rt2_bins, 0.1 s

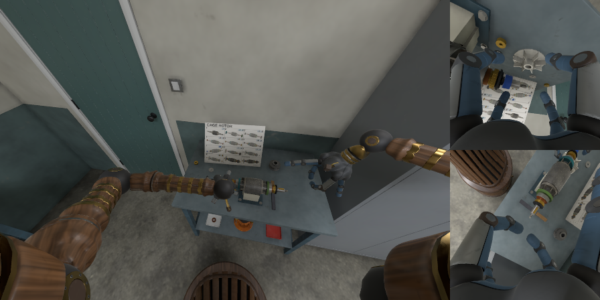R 495 -401 287, 0 42 -91, 95 -28 -13, 17, tips 0 -18 163, 146 0 158, 1 18 163, -146 0 157. L 577 17 113, 55 5 -83, -75 47 -47, 117, tips 0 68 179, 69 0 179, 0 -68 179, -69 0 179. Base. Head 0 46. Camera 116 -3 895, 69 0 -72, 0 -100 0

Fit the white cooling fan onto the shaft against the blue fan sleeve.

0 128 128 128 128 128 128 233 128 128 128 128 128 128 128 128 128 128 128 128 131 122 123 130 126 125 102 128 128 128 128 128 128 128 128 128 128 128 128 128 128 128 128 128
